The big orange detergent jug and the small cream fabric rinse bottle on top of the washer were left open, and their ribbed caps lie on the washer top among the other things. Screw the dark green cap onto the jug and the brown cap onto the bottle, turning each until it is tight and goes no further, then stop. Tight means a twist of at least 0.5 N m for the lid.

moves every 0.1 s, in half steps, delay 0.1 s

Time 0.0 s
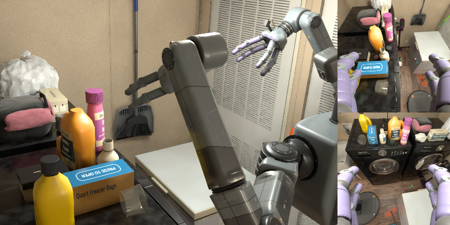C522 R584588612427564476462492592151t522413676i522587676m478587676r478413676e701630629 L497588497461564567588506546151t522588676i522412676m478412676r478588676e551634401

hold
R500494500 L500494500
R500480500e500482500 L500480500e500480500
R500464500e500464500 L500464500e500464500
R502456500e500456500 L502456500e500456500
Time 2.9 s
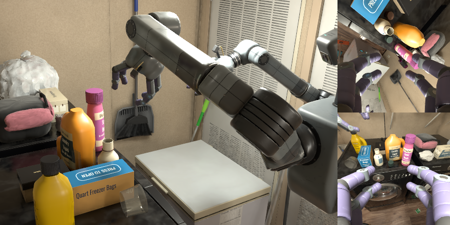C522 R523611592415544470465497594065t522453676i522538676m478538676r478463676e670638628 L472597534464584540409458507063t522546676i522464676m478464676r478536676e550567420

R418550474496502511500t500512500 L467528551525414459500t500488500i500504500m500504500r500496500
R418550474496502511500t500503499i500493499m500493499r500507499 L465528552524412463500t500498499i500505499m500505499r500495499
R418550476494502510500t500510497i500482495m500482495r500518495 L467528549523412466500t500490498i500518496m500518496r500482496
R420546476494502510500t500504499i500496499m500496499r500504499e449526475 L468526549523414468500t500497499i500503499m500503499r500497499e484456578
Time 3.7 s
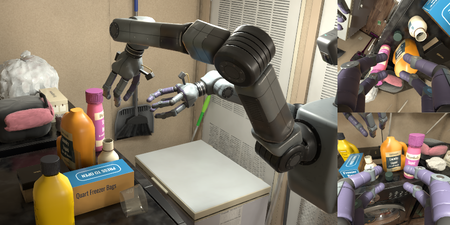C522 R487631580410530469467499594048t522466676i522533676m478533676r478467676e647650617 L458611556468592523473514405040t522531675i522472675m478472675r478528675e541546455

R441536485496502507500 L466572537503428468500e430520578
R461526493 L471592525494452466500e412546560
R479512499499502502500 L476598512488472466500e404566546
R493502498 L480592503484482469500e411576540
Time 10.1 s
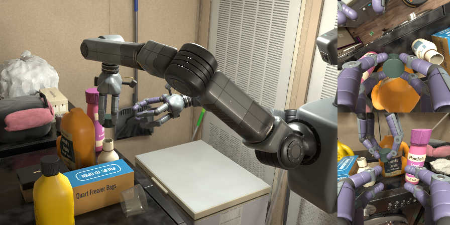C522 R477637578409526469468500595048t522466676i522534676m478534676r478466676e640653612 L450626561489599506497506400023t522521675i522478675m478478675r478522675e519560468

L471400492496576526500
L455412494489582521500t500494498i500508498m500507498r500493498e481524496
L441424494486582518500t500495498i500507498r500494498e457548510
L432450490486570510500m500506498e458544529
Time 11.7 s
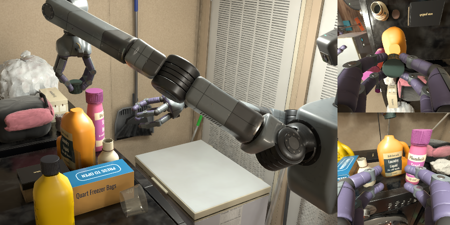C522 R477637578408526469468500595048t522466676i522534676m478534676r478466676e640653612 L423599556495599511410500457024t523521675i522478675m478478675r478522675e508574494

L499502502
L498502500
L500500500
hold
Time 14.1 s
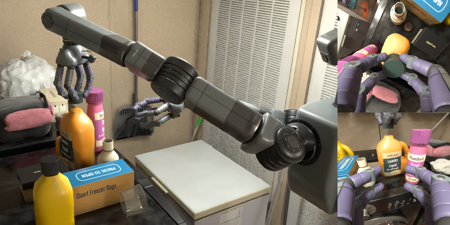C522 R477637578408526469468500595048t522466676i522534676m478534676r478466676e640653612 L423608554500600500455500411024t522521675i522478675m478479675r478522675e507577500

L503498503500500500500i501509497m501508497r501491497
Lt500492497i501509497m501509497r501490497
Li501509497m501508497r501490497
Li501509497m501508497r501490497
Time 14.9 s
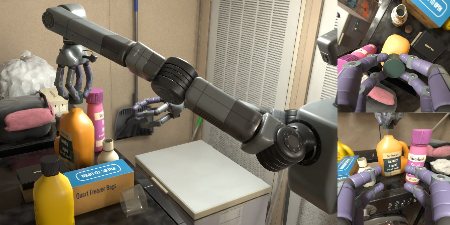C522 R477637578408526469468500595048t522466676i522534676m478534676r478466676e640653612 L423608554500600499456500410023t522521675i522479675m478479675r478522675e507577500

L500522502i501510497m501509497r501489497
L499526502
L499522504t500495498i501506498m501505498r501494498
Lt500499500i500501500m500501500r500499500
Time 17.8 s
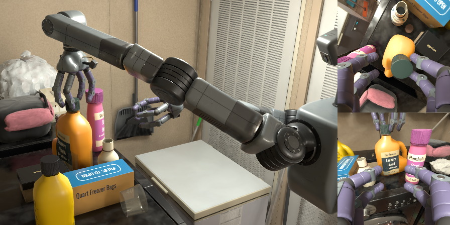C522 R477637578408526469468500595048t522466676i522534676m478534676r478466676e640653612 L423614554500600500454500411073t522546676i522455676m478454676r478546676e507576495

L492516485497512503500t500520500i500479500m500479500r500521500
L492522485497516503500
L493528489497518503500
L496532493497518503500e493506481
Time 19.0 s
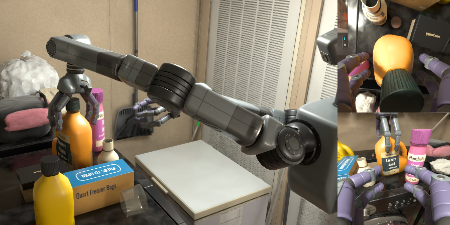C522 R477637578409526469468500595048t522466676i522534676m478534676r478466676e640653612 L421633550492599493426489433113t522566676i522434676m478434676r478567676e505577485

hold
Lt500494500i500504500m500504500r500497500
Lt500486500i500511500m500512500r500489500
Lt500488500i500511500m500512500r500489500
Li500511500m500512500r500489500
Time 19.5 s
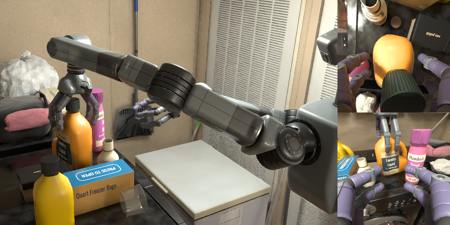C522 R477637578408526469468500595048t522466676i522534676m478534676r478466676e640653612 L421632550492599493427489433097t522557676i522441676m478441676r478560676e505577484

Lt500498500i500510500m500505500r500489500
Lt500510500i500505500m500501500r500495500
Lt500507500i500501500r500500499
L500500500t500494500i500515499m500516499r500485499
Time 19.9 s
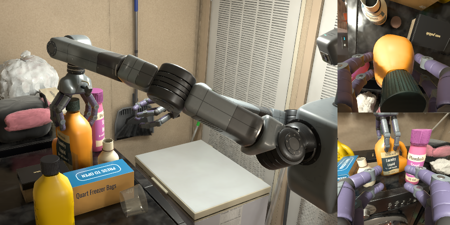C522 R477637578408526469468500595048t522466676i522534676m478534676r478466676e640653612 L421632551492599493427489433092t522559677i522447676m478446676r478553676e505577484

Lt500478498i500530495m500531495r500469495
Lt500471496i500541490m500542491r500458491
hold
Li500539491
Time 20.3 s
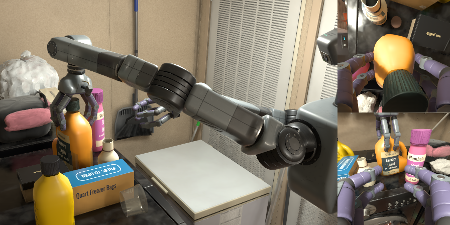C522 R477637578408526469468500595048t522466676i522534676m478534676r478466676e640653612 L421633551492599493427489433083t522553676i522451676m478449675r478551676e505577484

hold
hold
hold
hold
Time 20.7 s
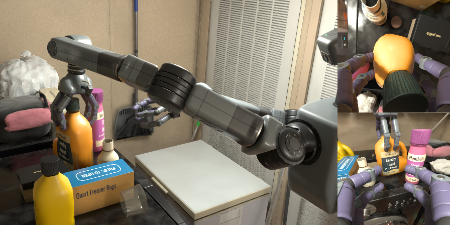C522 R477637578408526469468500595048t522466676i522534676m478534676r478466676e640653612 L421632551492599493427489433083t522553676i522451676m478449675r478551676e505577484

hold
L493498504500504498500
L487498507500508498500
L482496512500516500500
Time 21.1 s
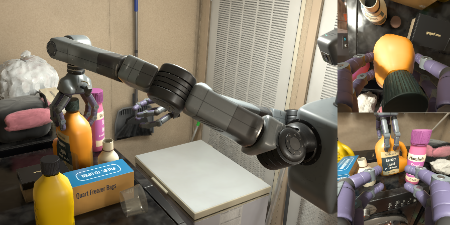C522 R477637578408526469468500595048t522466676i522534676m478534676r478466676e640653612 L420632551492599493425490435083t522553676i522451676m478449675r478551676e505578486

L477494516500524500500
L473494517500532498500
L471494515500540498500
L470494511502550500500
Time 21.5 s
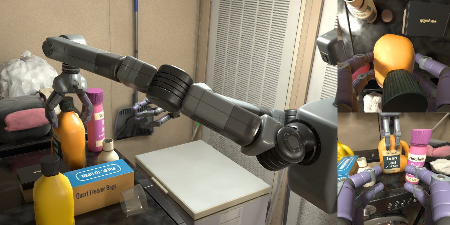C522 R477637578408526469468500595048t522466676i522534676m478534676r478466676e640653612 L414632553490599494412489454083t522553676i522451676m478449676r478552676e504581492

L472494505501558498500
R502500500 L477494497501562498500
L484494492501564498500
L491494488500564498500
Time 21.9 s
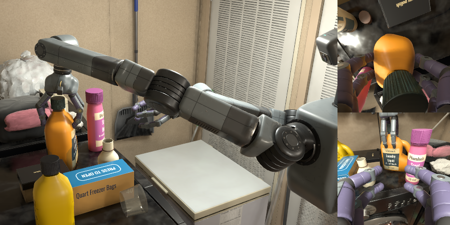C522 R477637578409526469468500595048t522466676i522534676m478534676r478466676e640653612 L407633552489599500401489496083t522553676i522451676m478449676r478552676e502584494

R504498501 L494494485500562498500
L498492484500562498500
L502492481498562499500
R503496497 L505492485498562499500
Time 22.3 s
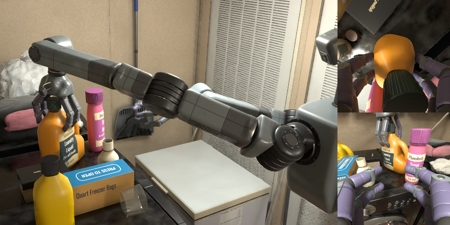C522 R477637578409526469468500595048t522466676i522534676m478534676r478466676e640653612 L405633550490599505410488542083t522553676i522451676m478450676r478552676e501586491

L509492486498562499500
L516492490498558499500
R505498497 L521492495498554499500
R506498499 L530492503496548499500e501500487
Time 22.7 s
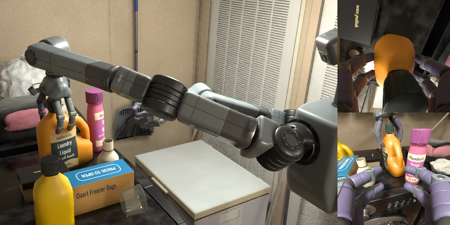C522 R476637578409526469468500595048t522466676i522534676m478534676r478466676e640653612 L406633549493599510437488576083t522554676i522452676m478450676r478552676e501586488

L539494507496540499500
L549494509496530499500
R508496498 L556494511496520499500
L557494515496508499500
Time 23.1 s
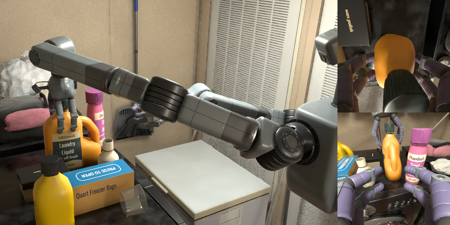C522 R476637578409526469468500595048t522466676i522534676m478534676r478466676e640653612 L413633551495599511455488588082t522554676i522452676m478450676r478552676e502584480

L553494516496498499500
L543494516498496499500
L531494517t500482498i500528494m500529495r500467494
L519494512498500499500t500494500i500510499m500510499r500489499
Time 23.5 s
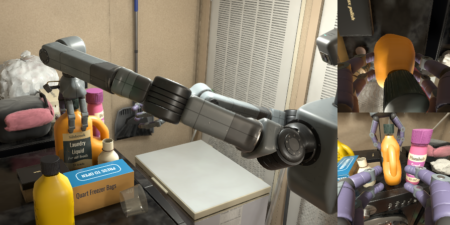C522 R477637577409526469468500595048t522466676i522534676m478534676r478466676e640653612 L421633553495599510453488587083t522554676i522452676m478450676r478552676e502583476

Lt500501500i500499500m500499500r500501500
Lt500502500i500498500m500498500r500502500
R504498499 Lt500503500i500498500m500498500r500503500
Lt500504500i500498500m500497500r500504500
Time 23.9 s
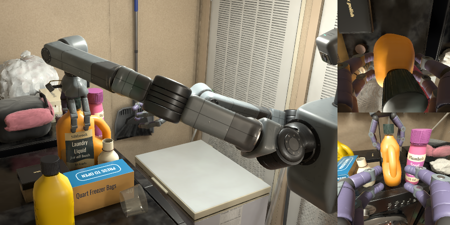C522 R477637578408526469468500595048t522466676i522534676m478534676r478466676e640653612 L422632554495599510453489588090t522556676i522447676m478447676r478554676e503582476

L503496503t500511500i500486500m500486500r500511500
Lt500508500i500484499m500487500r500510500
Li500488499m500491500
Li500497500m500498500
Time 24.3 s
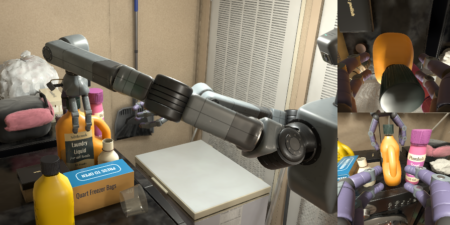C522 R477637578408526469468500595048t522466676i522534676m478534676r478466676e640653612 L422632554495599509453489588113t522565676i522433676m478435676r478564676e503582477

L501500498i500501500
hold
hold
Li500501500
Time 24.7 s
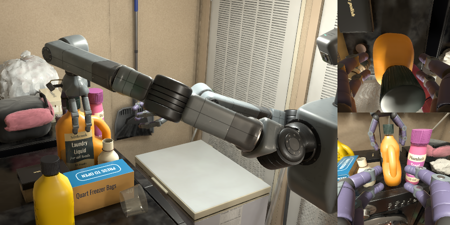C522 R477637578409526469468500595048t522466676i522534676m478534676r478466676e640653612 L422632554495599509453489588112t522565676i522434676m478434676r478565676e503582477

hold
hold
hold
L500488500498498499500t500496500i500505500m500504500r500495500
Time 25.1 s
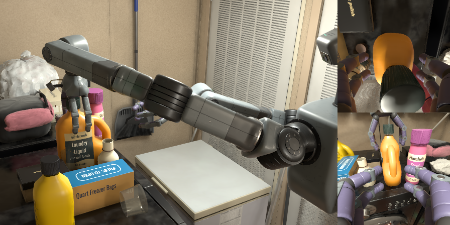C522 R477637578409526469468500595048t522466676i522534676m478534676r478466676e640653612 L422632554495599509453490588112t522565676i522434676m478434676r478565676e503582477

L498472500495494497500t500488500i500513500m500512500r500488500
L499452502493480496500i500513500m500512500r500488500
R500500502 L499442502490464494500t500492500i500513500m500512500r500488500
R489504498500498500500 L499446504492440494500t500496500i500512500m500512500r500488500
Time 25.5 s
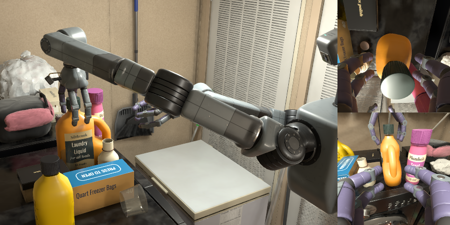C522 R477637578408526469468500595048t522466676i522534676m478534676r478466676e640653612 L421622554498600504440496580087t522554676i522448676m478447676r478553676e504579486

R473508492500496500500 L499456502495420495500t500497500i500512500m500512500r500488500
R453514484500496500500 L498464499497412497500t500495500i500512500m500512500r500488500
R440518479500494500500 L497470497497408497500t500489500i500505500m500505500r500495500
R437518476500494500500 L497484497498406499500t500488500i500505500m500505500r500495500
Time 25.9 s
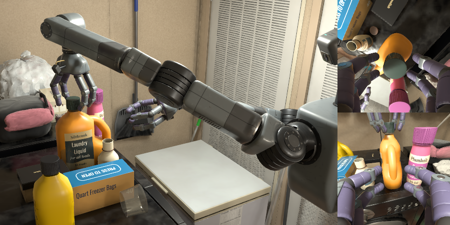C522 R468640575410526466464500593048t522466676i522534676m478534676r478466676e632650607 L421614554500600500403500525067t522547676i522461676m478459676r478540676e506578496

R440518481500496500500 L498496500500404500500t500497500i500502500m500502500r500498500
R449516483500496500500 L502498500500404500500t500494498i500516497m500516497r500484497
R457512484 L504498501500404500500t500499500i500501500m500501500r500499500
R461512485e464482470 L504498501500402500500t500489498i500512497m500512497r500488497
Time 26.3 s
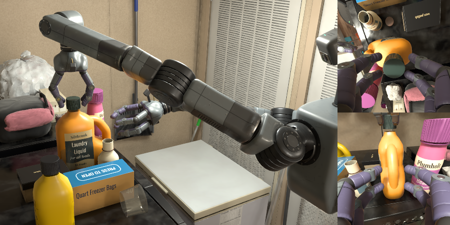C522 R455643571411526462461500592048t522466676i522534676m478534676r478466676e621646599 L421613554500600500412500453050t522539675i522470674m478469675r478531675e506578497

R464510486 L502498500500402500500t500498501i500494501m500495501r500506501
R466508486 L500500500500402500500i500495501r500505501
R470508487 L500502500500402500500
R477508491 L500500500500404500500m500497501
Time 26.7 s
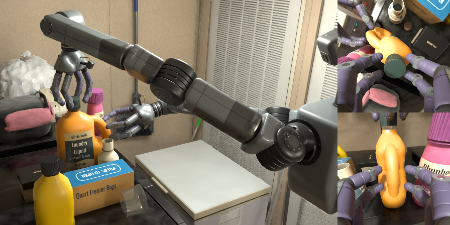C522 R447646568411526463461500592048t522466676i522534676m478534676r478466676e614643592 L421613554500600500468500405052t522536676i522465676m478465675r478536676e506577498

R489504496 L502498500500404500500
L504498501500402500500
L504498501500402500500
L504498501500406500500
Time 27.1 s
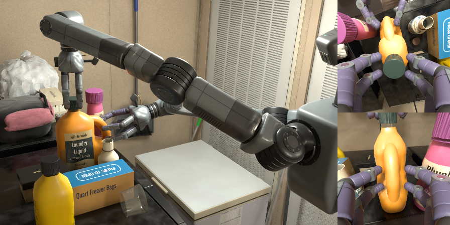C522 R446646567411526463462500592048t522466676i522534676m478534676r478466676e613643590 L421613554500600500542500409053t522537676i522464676m478463676r478536676e507576498

L502498500502438500500
L500500498502476500500
R500500498 L500500498
hold
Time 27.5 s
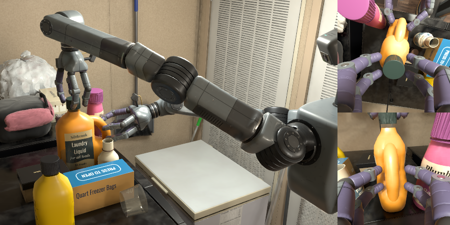C522 R446646567411526463462500592048t522466676i522534676m478534676r478466676e613643590 L421613554500600500566500425053t522537676i522464676m478463676r478536676e507576498

hold
hold
hold
R505496503 L504498501
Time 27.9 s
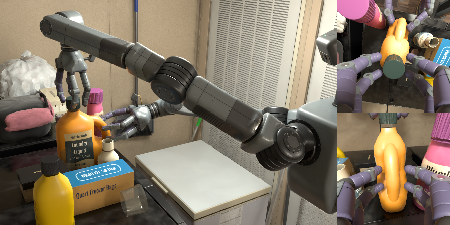C522 R446646567411526463462500592048t522466676i522534676m478534676r478466676e613643590 L421613554500600500566500424053t522537676i522464676m478463676r478536676e507576498

hold
hold
L500500502
hold
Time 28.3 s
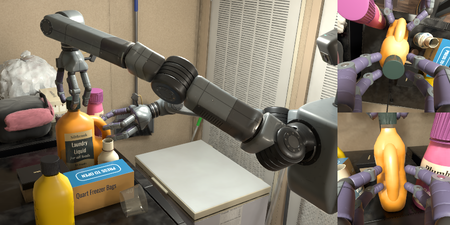C522 R446646567411526463462500592048t522466676i522534676m478534676r478466676e613643591 L421613554500600500565500424053t522537676i522464676m478463676r478536676e507576498

R502500500t500503500i500497500m500497500r500503500 Lt500497500i500503500m500504500r500497500
R503500497t500505499i500494499m500494499r500506499 L500498498t500494499i500507499m500508499r500493499
R502500493t500503500i500498500m500498500r500502500 L497498495t500498500i500502500m500502500r500498500
Rt500506499i500493499m500493499r500507499 Lt500494499i500508499m500509498r500491499
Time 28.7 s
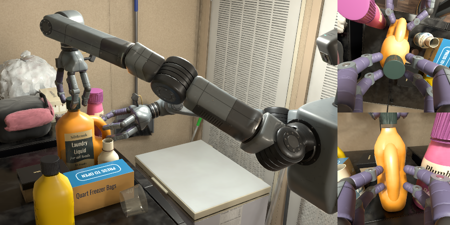C522 R446646567411526463462500592041t522470676i522530675m478530675r478470675e613643591 L421613554500600500565500424045t522532675i522468675m478468676r478532675e507576498

Rt500499500i500501500m500501500r500499500 Lt500500501i500499501m500499501r500501501
Rt500499500
Rt500504501i500496501m500496501r500504501 Lt500496501i500503501m500503501r500496501
Rt500508500i500493500m500493500 Lr500495500
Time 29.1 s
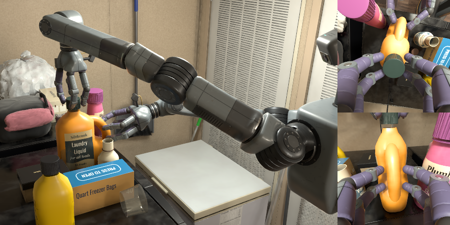C522 R446646566411526463462500592039t522471676i522529676m478529676r478471676e613643591 L421613554500600500565500424043t522531676i522469676m478469676r478531676e507577498

Rt500502499i500497499m500497499r500503499 Lt500494500i500505500m500506500r500494500
Rt500510496i500485495m500485495r500515495 Lt500494500i500506500m500506500r500494500
Rt500519492i500474489m500473489r500527489 Lt500496499i500505499m500504499r500495499
Rt500526489i500466484m500463483r500535483 Lt500490496i500514495m500514495r500486495
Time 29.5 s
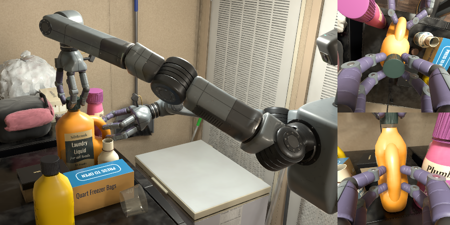C522 R446646566411526463462500592025t522477675i522521674m478524675r478478675e613643591 L421613554500600500565500424028t522523676i522476676m478476676r478524676e507577498

Rt500524490i500468485r500534484 L502500500t500491497i500512496m500512496r500488496
L502502501
L502502501500518500500t500491497i500512496m500511496r500488496
L502502500500558500500t500492497i500511496
